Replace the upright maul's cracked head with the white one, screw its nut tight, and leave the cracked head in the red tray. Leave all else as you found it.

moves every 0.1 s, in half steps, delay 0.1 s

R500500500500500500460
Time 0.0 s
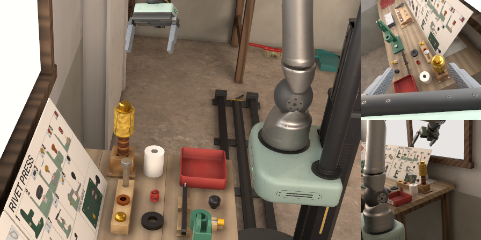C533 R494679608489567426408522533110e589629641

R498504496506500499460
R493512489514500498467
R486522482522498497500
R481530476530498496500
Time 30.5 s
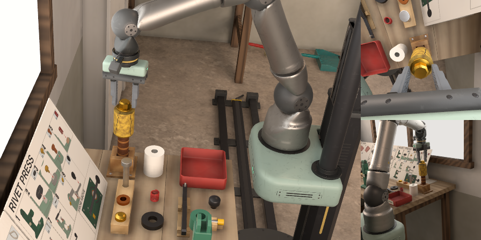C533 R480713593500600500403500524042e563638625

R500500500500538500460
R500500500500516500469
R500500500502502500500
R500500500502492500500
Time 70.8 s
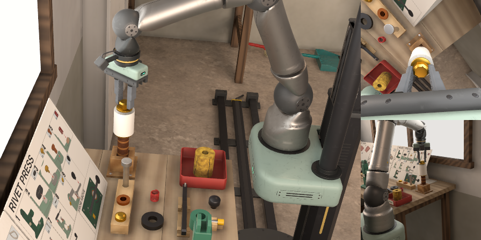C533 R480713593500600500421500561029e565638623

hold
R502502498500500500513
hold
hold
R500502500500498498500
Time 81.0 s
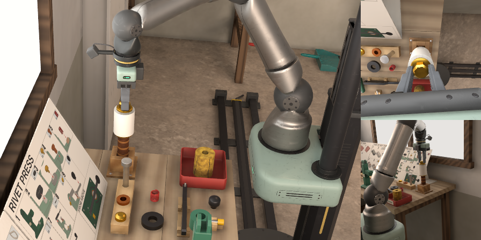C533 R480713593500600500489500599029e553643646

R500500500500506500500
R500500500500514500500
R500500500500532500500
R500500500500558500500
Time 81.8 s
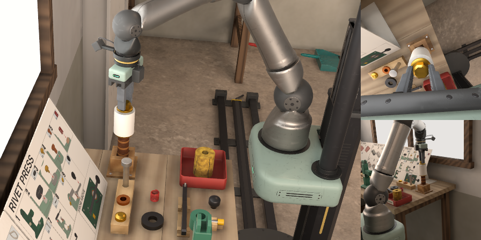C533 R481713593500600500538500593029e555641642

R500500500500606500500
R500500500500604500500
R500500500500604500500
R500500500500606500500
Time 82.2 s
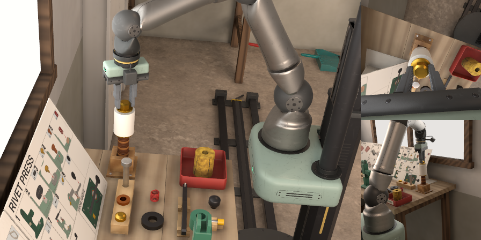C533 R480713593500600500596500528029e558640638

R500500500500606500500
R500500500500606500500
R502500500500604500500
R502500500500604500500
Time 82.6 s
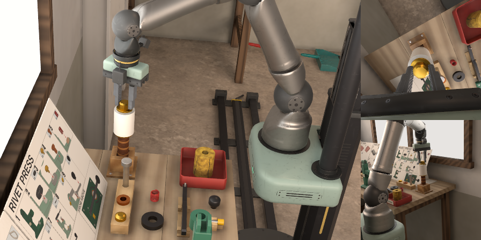C533 R480713593500600500591500459029e560639634

R500500500500606500500
R500500500500606498500
R500500500500606500500
R502500500500606500500
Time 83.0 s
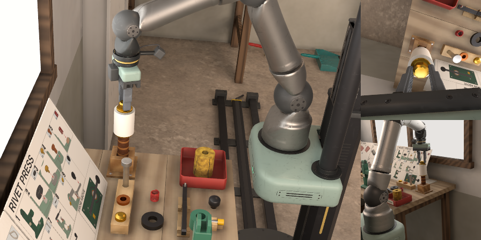C533 R480713593500600500525500403029e561638631

R500500500500604500500
R500500500500604500500
R500500500500606500500
R500500500500606500500
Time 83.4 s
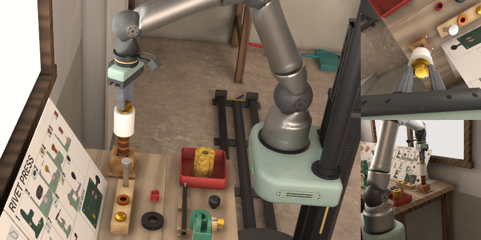C533 R480713593500600500448500415029e563638628

R500500500500606500500
R500500500500606500500
R502500500500604500500
R500500500500604500500
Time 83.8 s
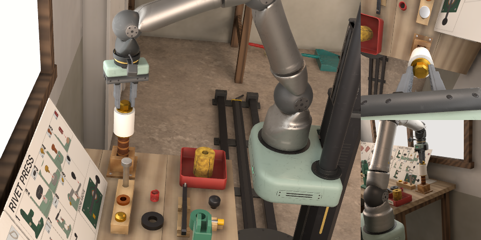C533 R480714593500600500402500479029e564638625

R500500500500600500500e499500494
R500500500500590498500
R500500500500564500500
R502500498500528500500
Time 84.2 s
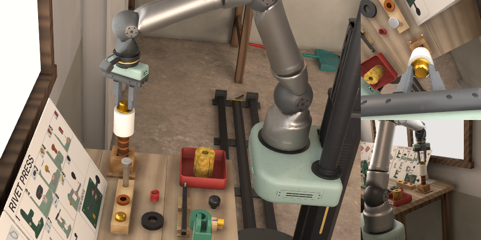C533 R480714593500600500414500550029e564638623

R500500500500506500500
hold
hold
R502500500500500500513
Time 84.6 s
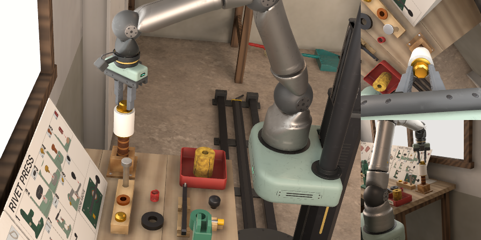C533 R480714593500600500421500561029e564638622

hold
hold
hold
R498500500500482500500
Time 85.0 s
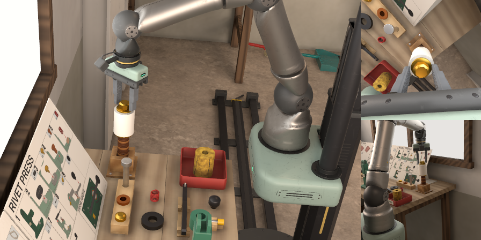C533 R481714593500600500421500561042e565638622

R498500500500450500500
R500500500500422500500
R500500500500404500500
R500500500500398500500
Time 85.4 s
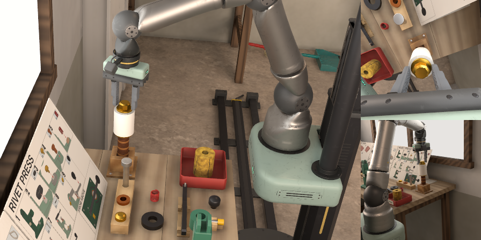C533 R481714593500600500405500530042e564638624

R500500500500396500500
R500500500500394500500
R500500500500394500500
R500500500500394498500
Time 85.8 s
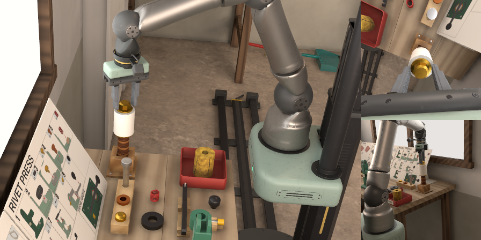C533 R481714593500600500416500445042e563638626

R500500500500394500500
R500500500500394500500
R500500500500394500500
R500500500500394500500
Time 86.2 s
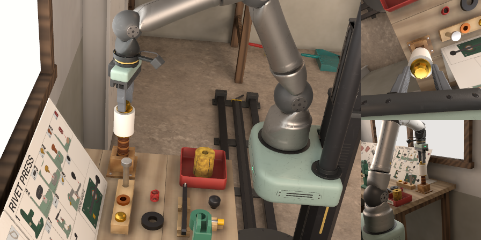C533 R481713593500600500482500402042e562638629

R500500502500394500500
R500500502500394500500
R500502500500394500500
R500500498500394500500
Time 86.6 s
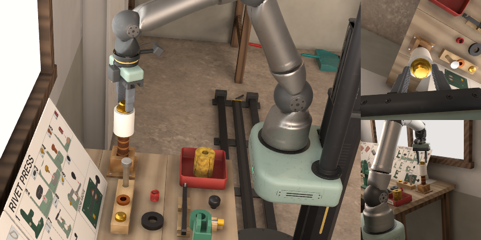C533 R481714593500600500559500419042e561638632

R500500500500394500500
R500500500500394500500
R500500500500396500500e489506522
R500500500500394500500
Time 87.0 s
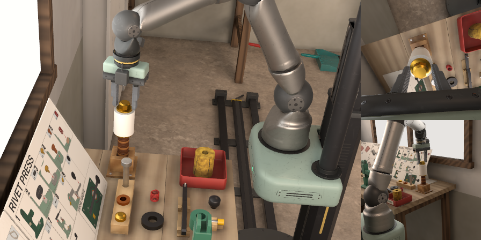C533 R481714593500600500599500486042e559639635

R500500502500394500500
R500500500500394500500
R500500498500394500500
R500500500500394500500
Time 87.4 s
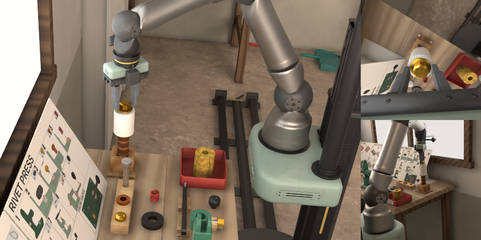C533 R480714593500600500578500562042e557640640

R500500500500396500500
R500500500500402500500
R500500500500410500500
R500500500500432500460
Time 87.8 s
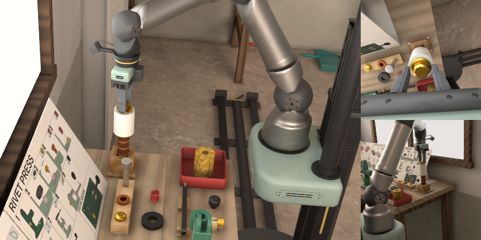C533 R481713593500600500513500599042e554642644

R500502500498462500460
R500500500498486500462
hold
R500500500500506500500
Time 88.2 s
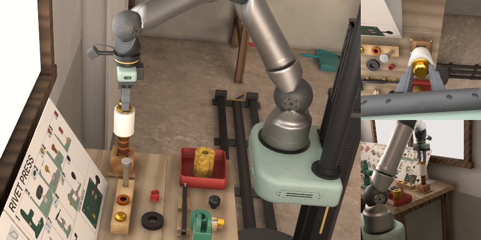C533 R480714593500600500488500599029e553642646

R500500500500514500500
R500500500500532500500
R500500500500558500500
R502500500500580500500
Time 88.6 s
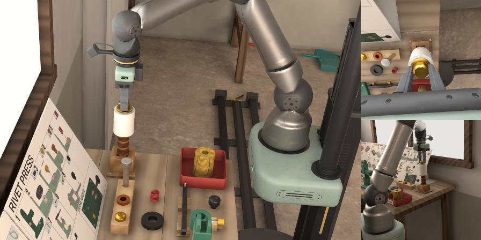C533 R480714593500600500506500600029e554642645

R500500500500594500500
R500500500500602500500
R500500500500606500500
R500500500500606500500
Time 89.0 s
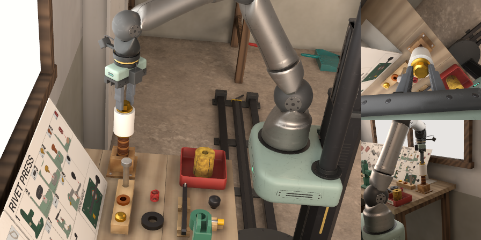C533 R480714593500600500571500571029e556640641

R500500500500606500500
R500500500502606500500
R500500500502606500500
R500500500500606500500
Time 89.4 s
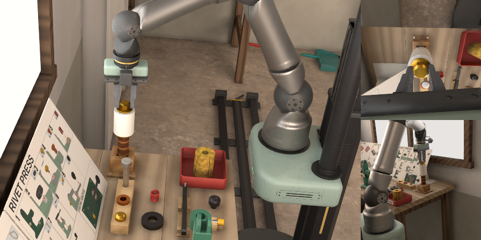C533 R480714593500600500600500498029e558639636

R502500500500606500500
R502500500500606500500
R500500500500604500500
R500500500500606498500
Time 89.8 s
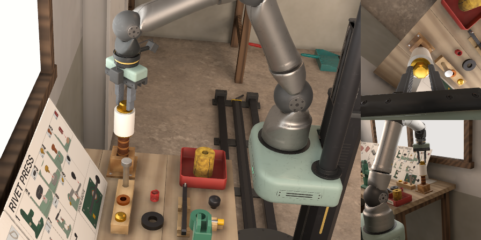C533 R481714593499600500568500426029e560638633

R500500500500606500500
R502500500500606500500
R500500500500606500500
R500500500500606498500
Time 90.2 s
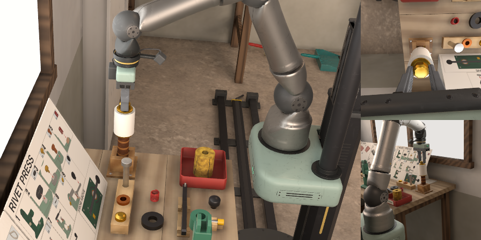C533 R480714593500600500494500400029e562638630

R500500500500606500500
R502500500500606500500
R502500500500606500500e501500494
R500500500500604500500
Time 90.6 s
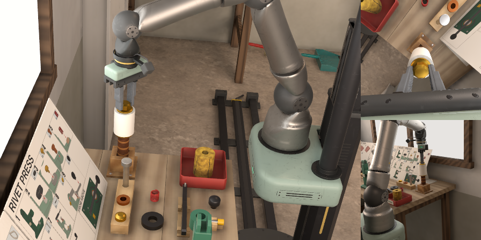C533 R481714593500600500424500435029e563638627

R500500500500604498500
R500500498500600498500
R502500500500590500500
R502500500500578500500
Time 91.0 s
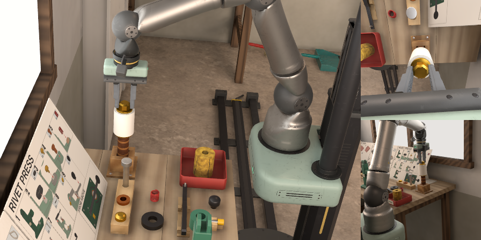C533 R480714593500600500400500506029e564638625

R500500500500570500500
R500500500500560498500
R500500500500548498500
R500500500500532500500
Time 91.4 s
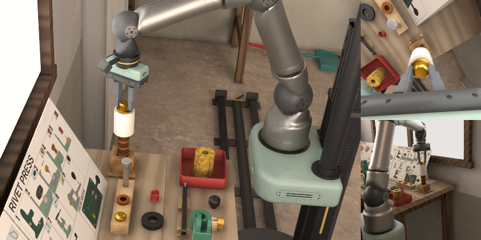C533 R480714593500600500414500552029e564638623

hold
R502500500500506500500
hold
hold
R500500500500504500530
